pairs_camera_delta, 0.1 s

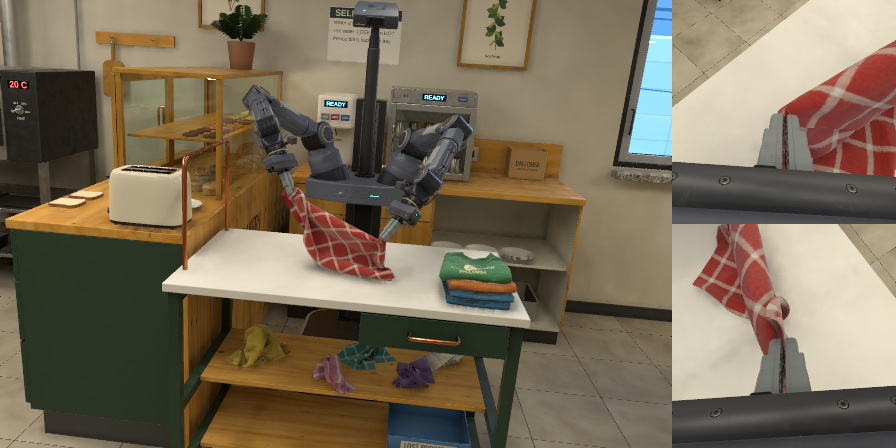R -148 -110 1943, 35 94 -5, -59 18 -79, 3. L 152 39 1854, -63 75 -18, -53 -26 80, 3. Base. Camera 1452, 6 -96 -27

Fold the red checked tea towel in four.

R: position x=+0 y=+0 z=+0 grip=+1 | L: position x=-4 y=+19 z=+0 rotation rx=+0.1 ry=-1.0 rz=-0.3 grip=+8 | base forward=+0 left=+0 turn_left=+0.0
